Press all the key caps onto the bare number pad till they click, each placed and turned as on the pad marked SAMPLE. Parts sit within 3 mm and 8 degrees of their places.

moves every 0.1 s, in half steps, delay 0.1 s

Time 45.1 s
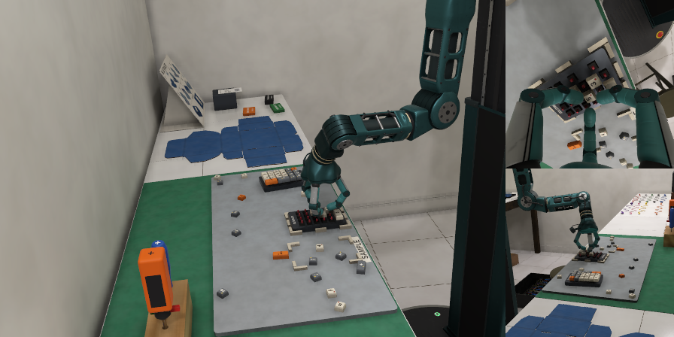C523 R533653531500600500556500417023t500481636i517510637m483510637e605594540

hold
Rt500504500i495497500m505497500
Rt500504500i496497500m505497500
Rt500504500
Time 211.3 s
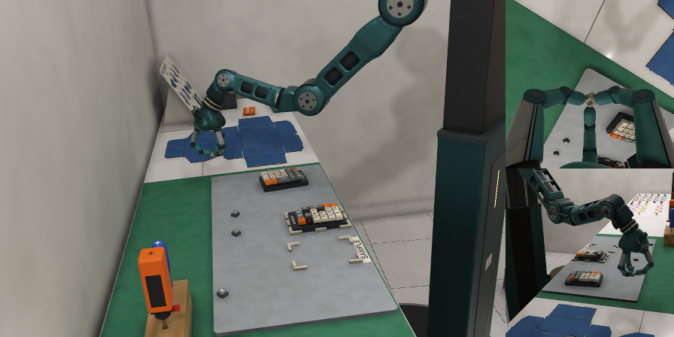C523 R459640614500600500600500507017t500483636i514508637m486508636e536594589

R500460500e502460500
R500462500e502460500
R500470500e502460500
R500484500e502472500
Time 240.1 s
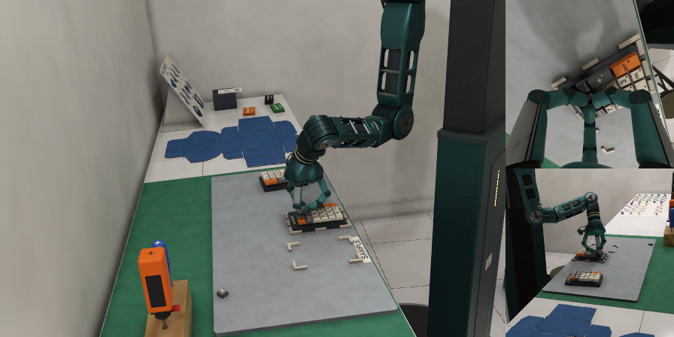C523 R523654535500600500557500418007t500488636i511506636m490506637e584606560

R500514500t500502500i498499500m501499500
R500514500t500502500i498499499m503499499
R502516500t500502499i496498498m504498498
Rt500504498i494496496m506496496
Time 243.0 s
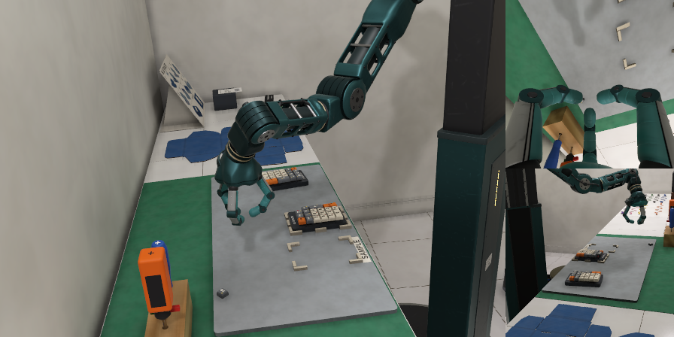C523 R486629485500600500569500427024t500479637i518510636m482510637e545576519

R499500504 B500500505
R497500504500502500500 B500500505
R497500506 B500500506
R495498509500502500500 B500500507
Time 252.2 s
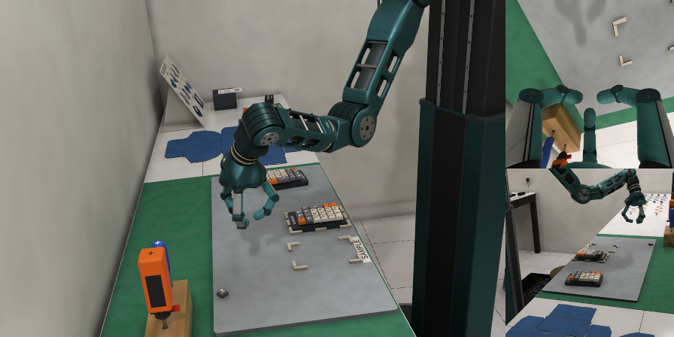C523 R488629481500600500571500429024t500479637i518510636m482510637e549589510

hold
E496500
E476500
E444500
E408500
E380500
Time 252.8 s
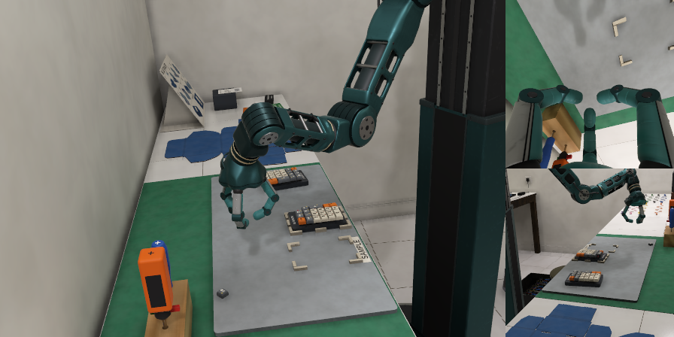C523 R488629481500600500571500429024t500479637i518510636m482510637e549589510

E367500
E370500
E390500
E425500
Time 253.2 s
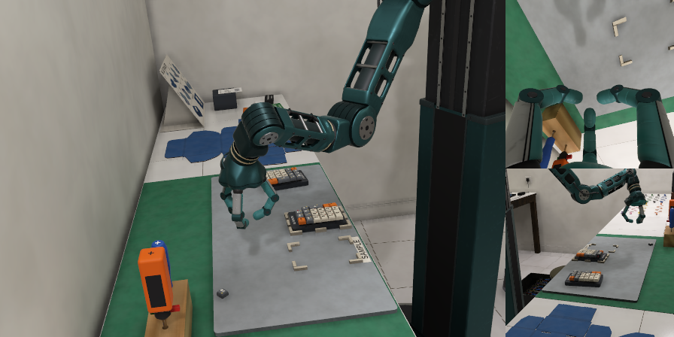C523 R488629481500600500571500429024t500479637i518510636m482510637e549589510

hold
hold
hold
hold
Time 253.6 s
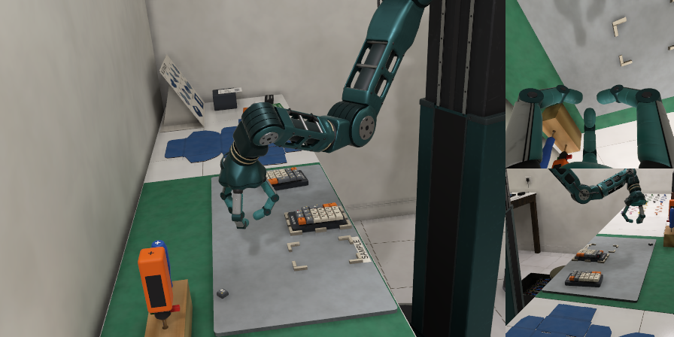C523 R488629481500600500571500429024t500479637i518510636m482510637e549589510

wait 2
R498498499
R490486489
R476472476500502500500
R459452458
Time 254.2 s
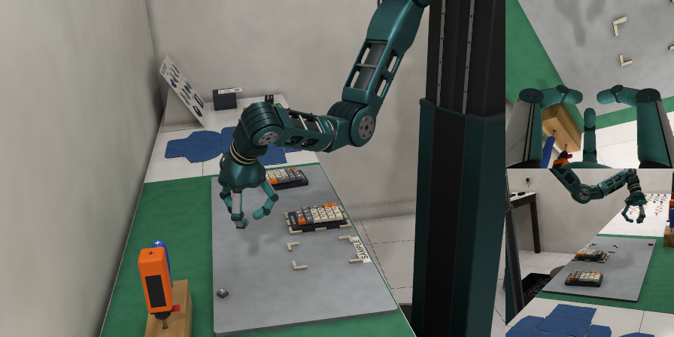C523 R487628481500600500571500429024t500479637i518510636m482510637e548588510

R449440447
R443432440
R444434443
R457446455499502502500
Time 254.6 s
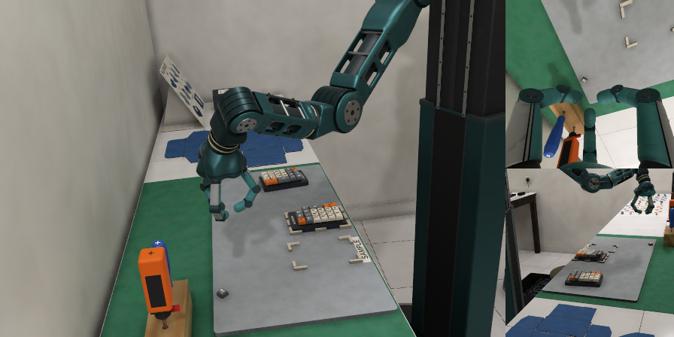C523 R477617471500600500570500428024t500479637i518510636m482510637e538575500

R472464470
R485482485
hold
R500500500
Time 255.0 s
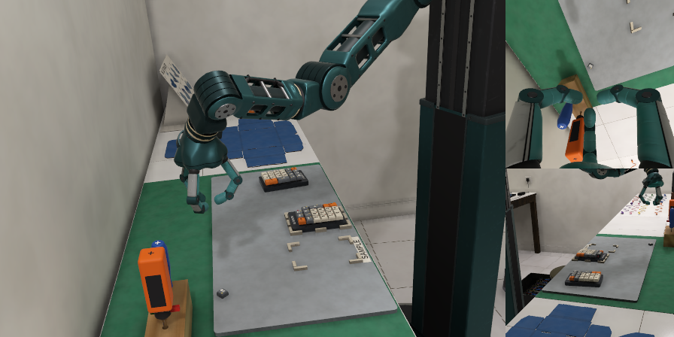C523 R471608464500600500569500428024t500479637i518510636m482510637e532561494

hold
hold
R500506500e498504499
R500518500e498516499
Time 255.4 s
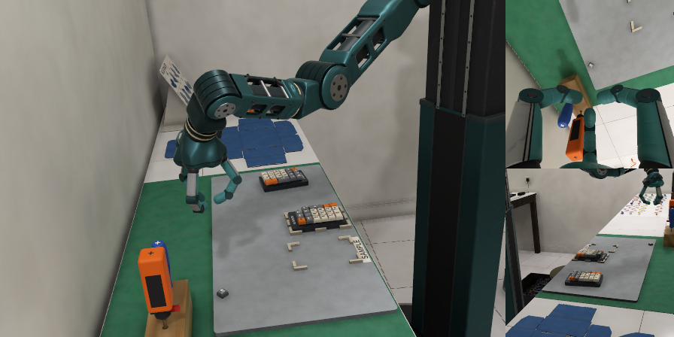C523 R471608464500600500569500428024t500479637i518510636m482510637e532562494

R500532500e498530499
R500542500e500540500
R500552500e500544500
R500548500e500542500
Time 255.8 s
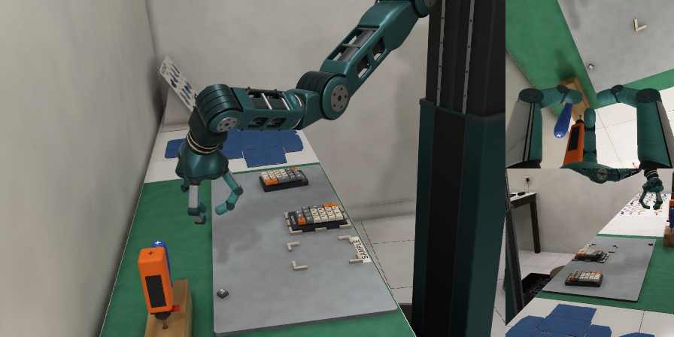C523 R471615464500600500569500428024t500479637i518510636m482510637e532567494

R500544500e500540500
R500536500e498538499
R502540501e500540500
R500538500e500538500
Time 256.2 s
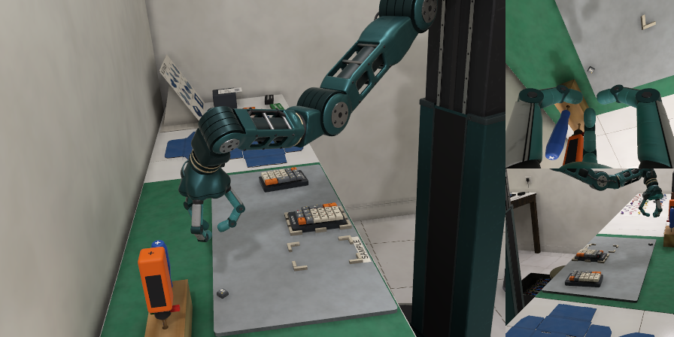C523 R471625463500600500569500428024t500479637i518510636m482510637e532575494

R500538500e498538499
R500536500e498538499
R500536500e498538499
R500538500e498538499
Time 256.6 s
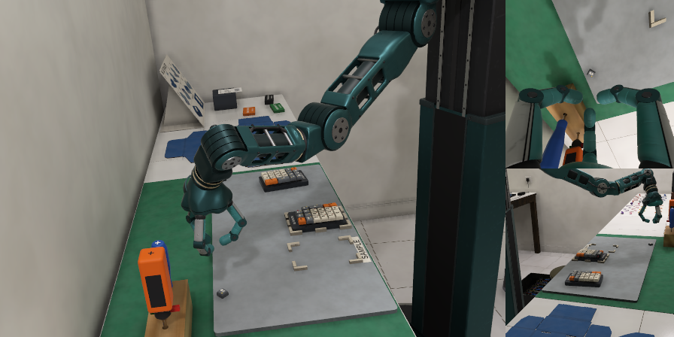C523 R471633463500600500569500428024t500479637i518510636m482510637e532583494

R500538500e498540499
R500542500e500542500
R500542500e500542500
R500540500e500540500
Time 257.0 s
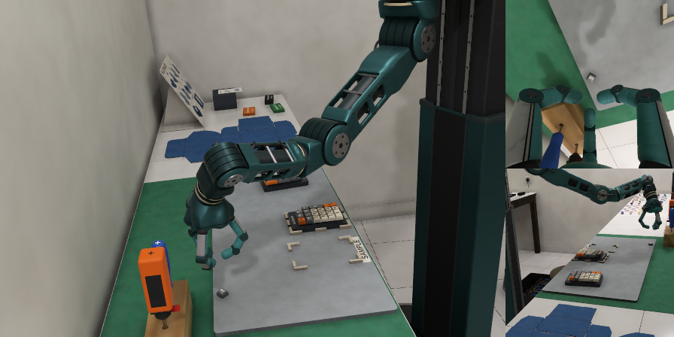C523 R470641463500600500569500428024t500479637i518510636m482510637e532592494

R502538501e498540499
R501534503e498538499
R499524502e498534499
Re496518498
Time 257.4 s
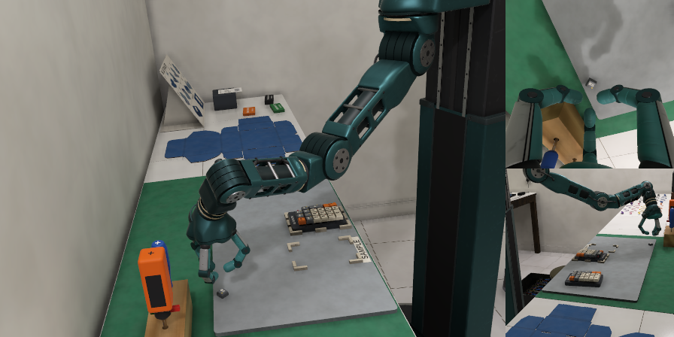C523 R471649464500600500569500428024t500479637i518510636m482510637e532600494

hold
hold
hold
hold
R501512498
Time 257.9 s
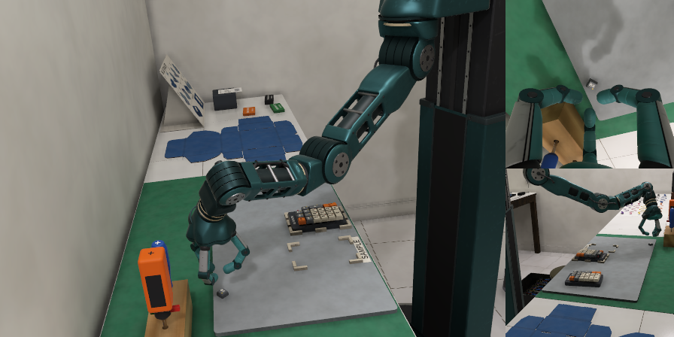C523 R470649464500600500569500428024t500479637i518510636m482510637e532602494

R501522498499502497500
R503520499
R500510500
hold
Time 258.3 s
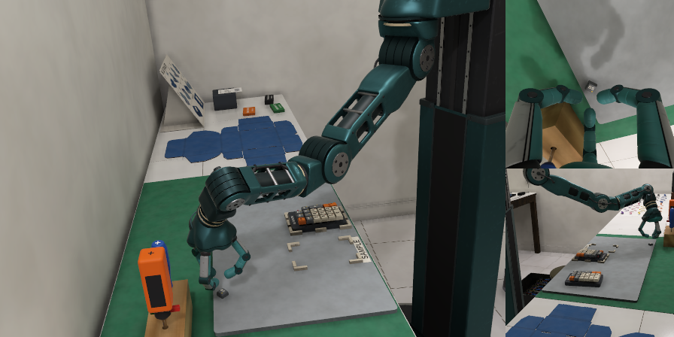C523 R471652463501600500569499427024t500479637i518510636m482510637e531602494

hold
hold
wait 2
R504520502502496501500
R508540501502494501500
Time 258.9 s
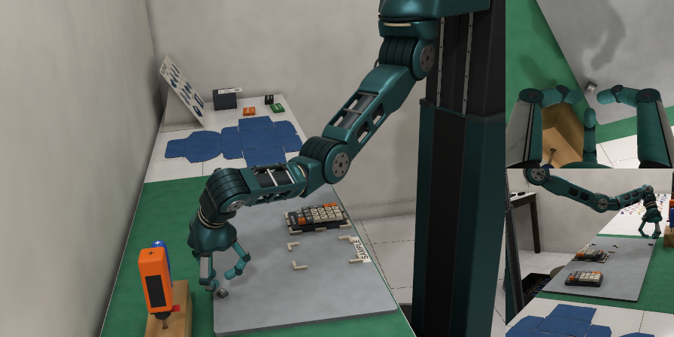C523 R471653463501600499569499427024t500479637i518510636m482510637e532602494

R508546501
R503534499
R500522500
R500512500
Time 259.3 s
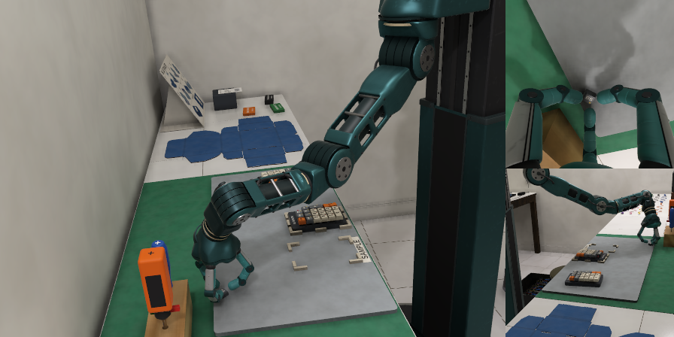C523 R472660464500600500571500429024t500479637i518510636m482510637e533605495

hold
hold
Rt500504500i498499500m503498500
Rt500506500i496498500m505497500
Rt500506500
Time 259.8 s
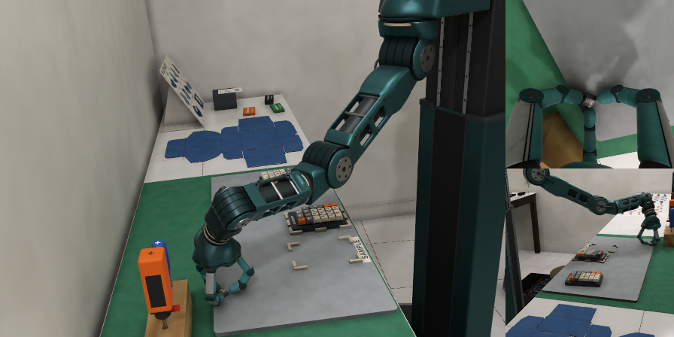C523 R472662463500600500571500429024t500480637i518510636m483510637e533605495

Rt500505500i496498500m505497500
Rt500500499i499499499m502499498
Rt500502497i496498497m505497496
Ri495497496m506497495
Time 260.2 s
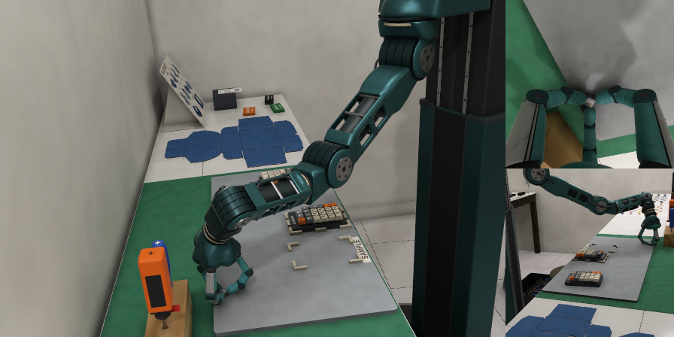C523 R472662463500600500570500429017t500484638i516509637m486508638e533605495

hold
Rt500503498i494496496m506496495
Rm507496495
Rt500504498i493496495
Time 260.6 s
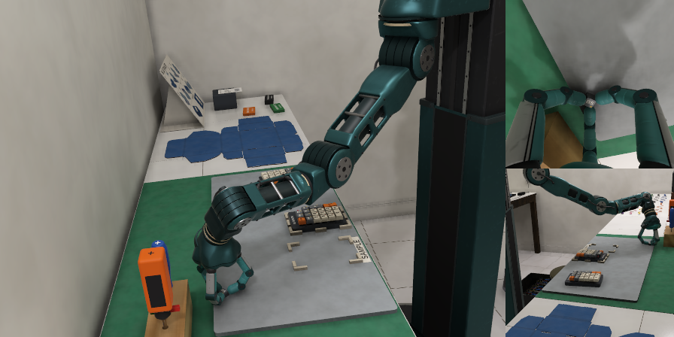C523 R472662463500600500571500429017t500484636i516509636m486508637e533605495

hold
R500494500m508496494
R500484500e499488502
R500472500t500503498e499474502
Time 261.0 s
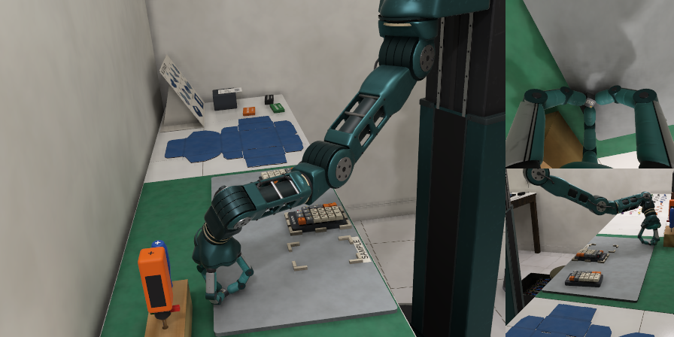C523 R472661463500600500570500429017t500484636i516509636m486508637e533605495

R500462500e499462502
R500452500e500460500
R500452500e500460500
R500458500e500462500
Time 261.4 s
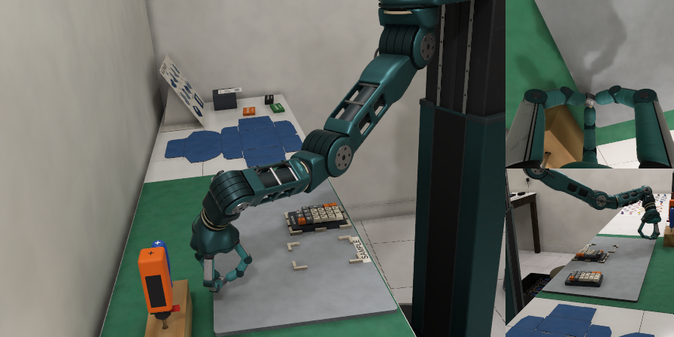C523 R472652463500600500571500429017t500484636i516509636m486508637e533599495

R500464500e501462503
R500462500e501462503
R500462500e501462503
R500462500e501462503
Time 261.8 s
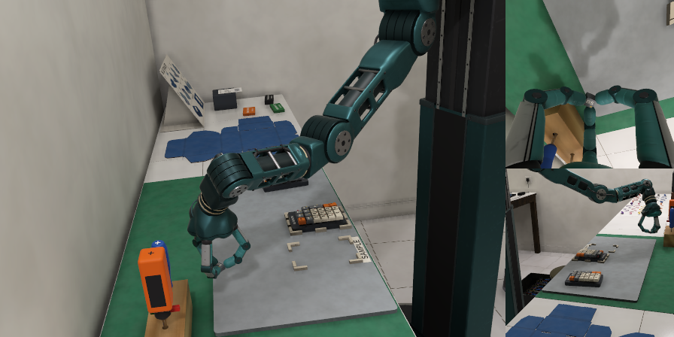C523 R472644463500600500571500429017t500484636i516509636m486508637e533591495

R500462500e499462502
R500462500e499462502
R500462500e501462503
R500462500e501462503
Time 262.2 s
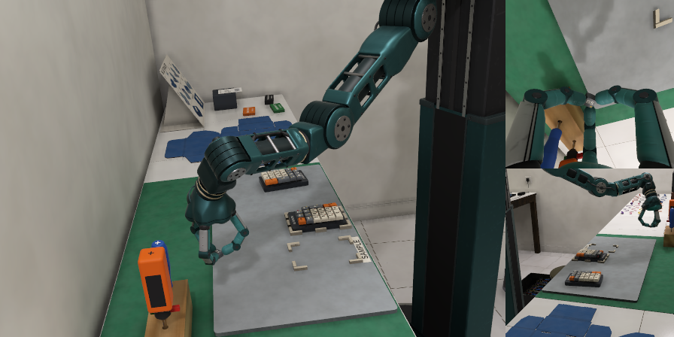C523 R472636463500600500571500429017t500484636i516509636m486508637e533583495

R500462500e501462503
R500464500e501462503
R500462500e501462503
R500462500e501462503
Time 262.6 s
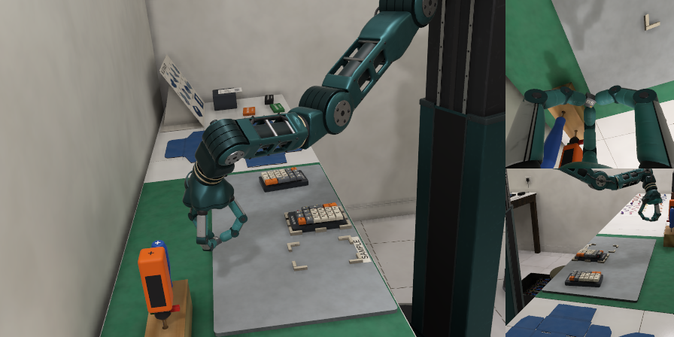C523 R472628463500600500571500429017t500484636i516509636m486508637e533575495

R500462500e501462503
R500464500e501462503
R500462500e501462503
R500462500e501462503
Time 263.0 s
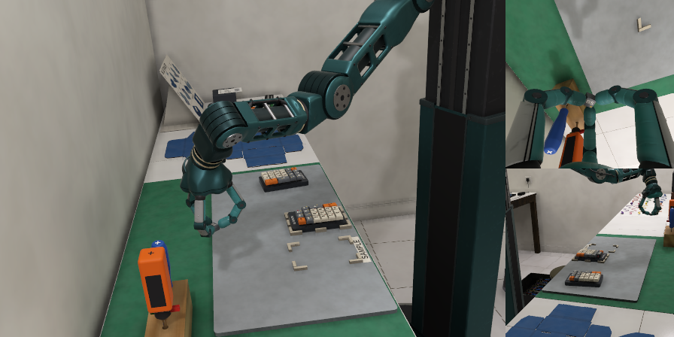C523 R472621463500600500571500429017t500484636i516509636m486508637e533567495

R500460500e501462503
R500464500e501462503
R500474500e501464503
R500488500e501476503
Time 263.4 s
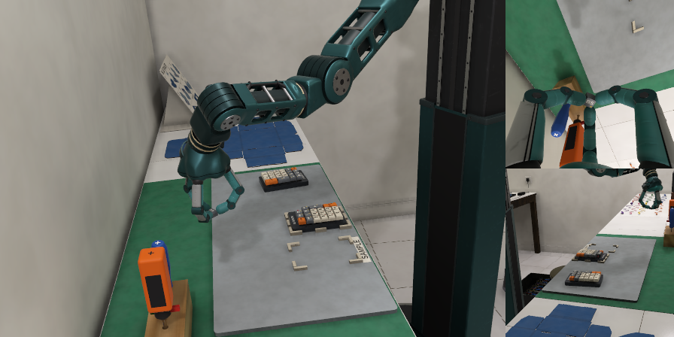C523 R472613463500600500571500429017t500484636i516509636m486508637e533559495

Re501490503
Rt500502499i492496494
R500498500
hold
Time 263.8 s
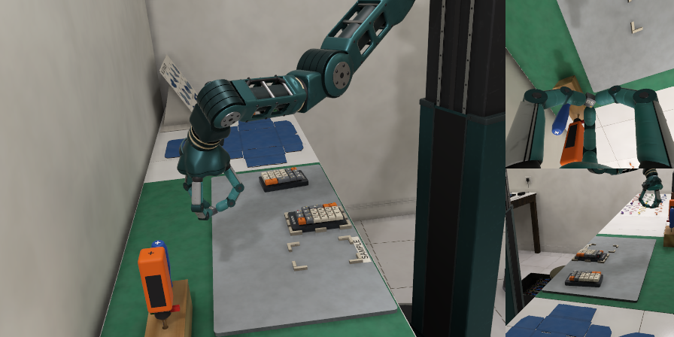C523 R472612463500600500571500429017t500484636i516509636m486508637e533556495

Ri492496495m509496494
R504502506499506502500i492496495m509496494
R510506517497516503500m509496493
R523514538495528507500m509496493
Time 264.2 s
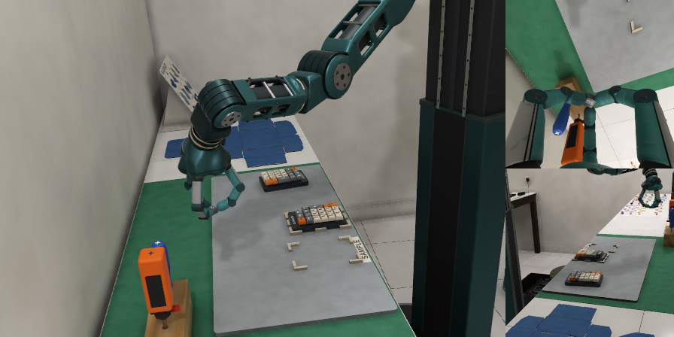C523 R472613464500600500568500427017t500484636i516509636m486508637e533557495

R538524563492538508500m509496493
R547534577484548512500i492496495m509496494
R549538583472554518500i492496495m509496494
R548536580463558525500i492496495m509496494
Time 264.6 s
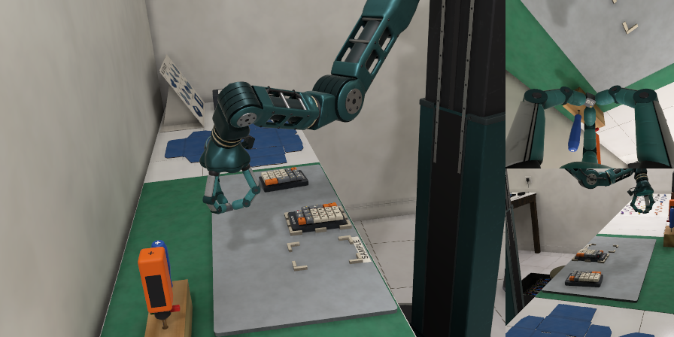C523 R480618477490599492544497410017t500484636i516509636m486508637e541572505

R544534574450566528500i492496495m509496494
R540532568442572527500i492496495m509496494
R537528560440578517500m509496494
R534524552440582508500m509496493
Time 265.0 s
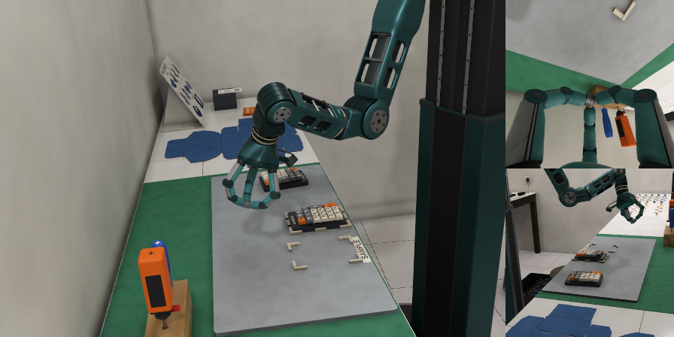C523 R488625491462587468502467406017t500484636i516509636m486508637e559591524

R530522546443584501500m509497493
R529522543446586494500m509497494
R526520540447588487500m509497494
R525518537452588481500m509497494
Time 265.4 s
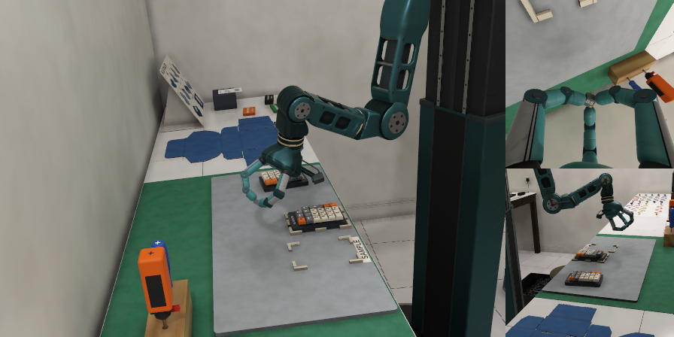C523 R494629501441573465453434441017t500484636i516509636m486508636e574597537

R525518537454588475500m509497494
R523518536457588473500m509497494
R521518537460588467500m509497494
R522518538464588462500t500502500m509497494
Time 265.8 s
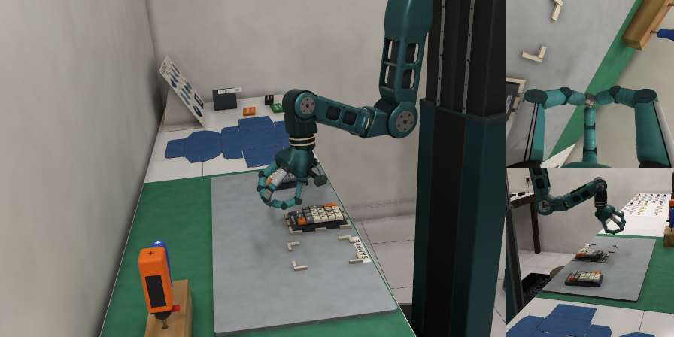C523 R499633508437575481423436505017t500484636i516509636m486508636e581598542

R522518538466588459500m509497494
R524520541470588454500i492496494m509497494
R524520545473586451500t500503498i492496494m509497494
R527524553478584446500i492496494m509497494
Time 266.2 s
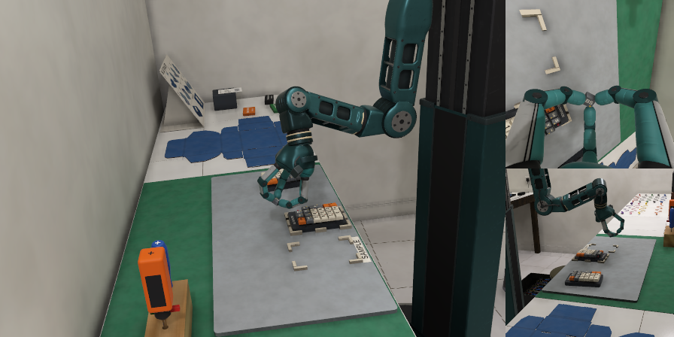C523 R504637517456590497431468565017t500484637i515509636m486508636e580598543

R534530563483584444500i492496495m509497494
R537536569487578446500i492496495m509497494
R540540572491564457500i492496495m509497495
R538538567495548472500i492496495m509497495
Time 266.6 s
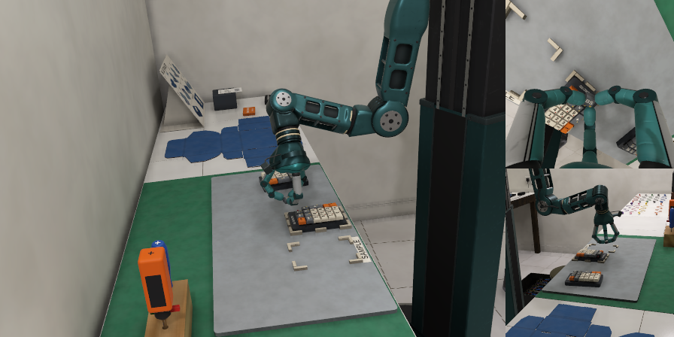C523 R512644530492600500472498596017t500484637i515509636m486508636e577598544

R529532548499530487500i492496494m509497494
R518524528501514498500i492496495m509497494
R510514513501506503500i492496495m509497494
R502506505501502503500i492496495m509497494
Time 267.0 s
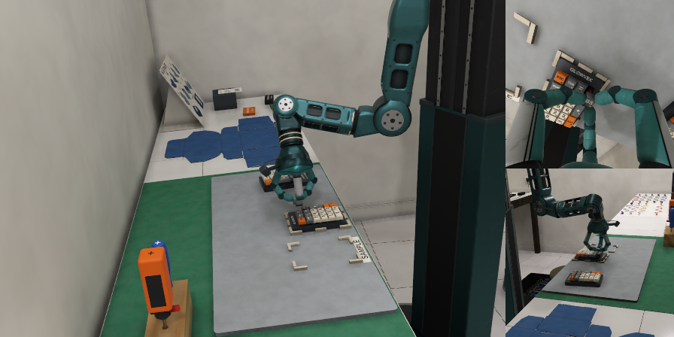C523 R518650539501600499491501600017t500484637i515509636m486508636e580598546

Ri492496495m508497494
Ri492496495m508497494
R500500500i492496495m508497494
Ri492496495m508497495
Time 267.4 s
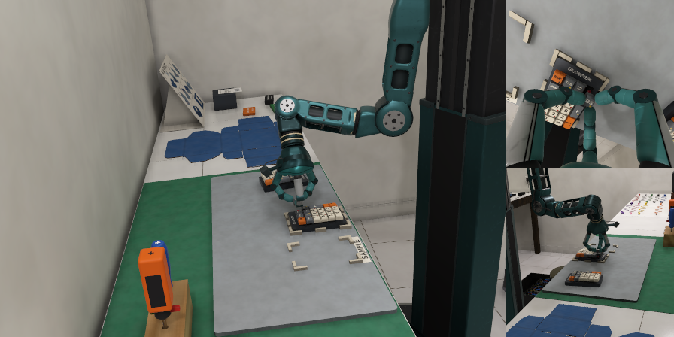C523 R518650540500600499491501600017t500484637i515509636m486508636e581598546

Ri492496495m508497495
Ri492496495m508497495
Ri492496495m508497495
Ri492496495m508497495
R500504500i492496495m508497495
R502514501i492496495m508497495
R504520500500502500500i492496495m508497495
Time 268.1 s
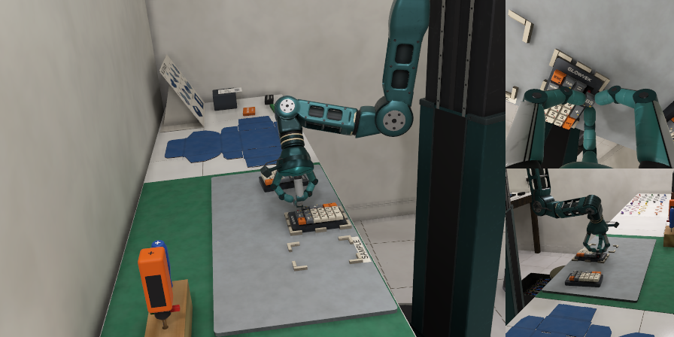C523 R518651540500600499491501600017t500484637i515509636m486508636e581598546

R503520499i492496495m508497495
R500516500i492496495m508497495
R500510500
Rt500502499i495498497m505498497
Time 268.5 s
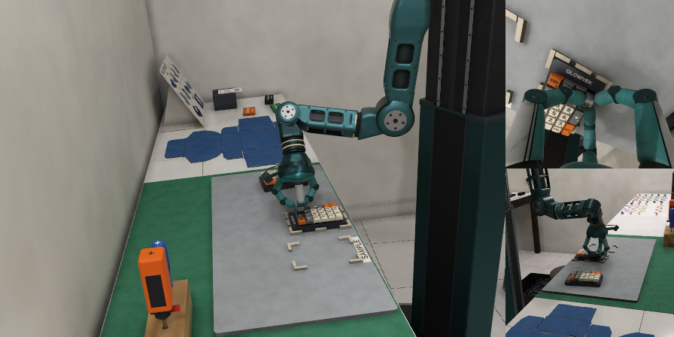C523 R518655540500600499492501600017t500484637i515509636m486508636e582598546

R500502500t500501500i499500500m501500500
Rt500499500i501500500m499500500
Rt500498500i502501500m498501500
Rt500497500i502501500m498501500
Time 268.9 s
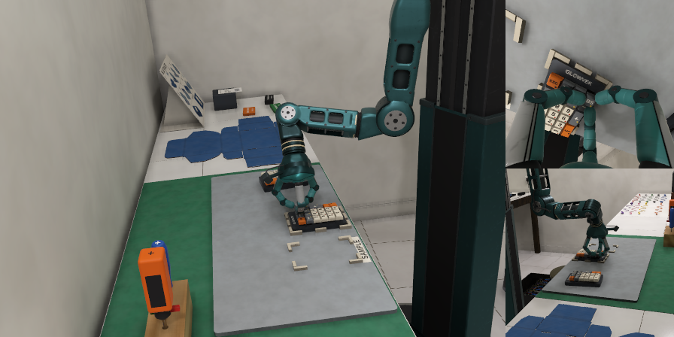C523 R518655540500600499492501600017t500484637i516509636m485508636e582598546

Rm498501500
Ri499500500
Rt500498501i499500500
R500498500
R501490498
R500488496
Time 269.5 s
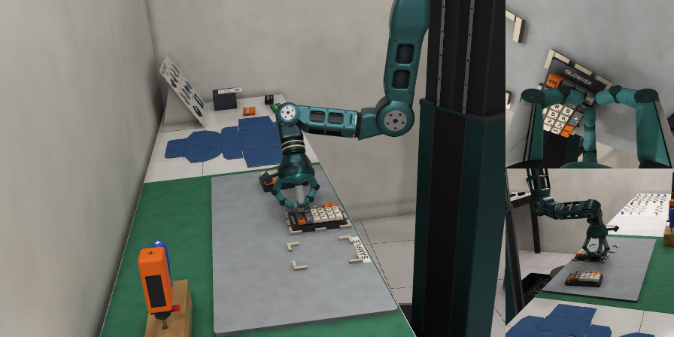C523 R518655540500600499492501600021t500481637i517510636m484509636e582598546

R499492497
hold
hold
R500500500
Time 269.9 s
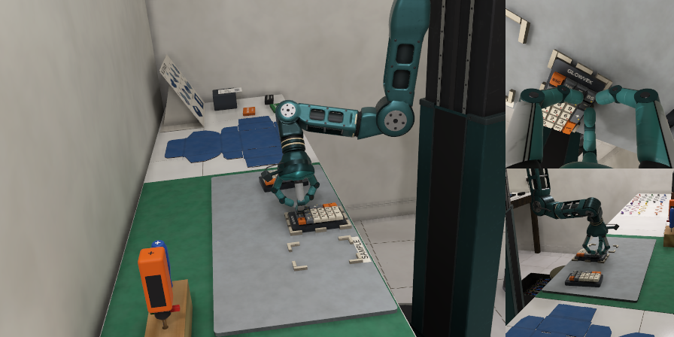C523 R518653539500600499492501600022t500480637i517510636m483510636e582598546

Rt500505499i496498500m504498500
Rt500506499
Ri496498500m504498500
R500502500t500504500i496498500m504498500
R500504500t500504500i496498500m504498500
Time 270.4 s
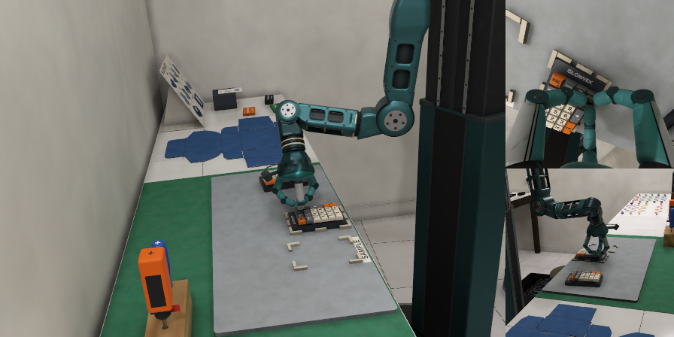C523 R518653539500600499492501600012t500486636i513507636m487507636e582598546

R500504500t500499500i499500500m501500500
R500506500t500501499i497498498m503498498
R500512500t500499500i499500500m501500500
R500516500t500502499i497498498m503498498
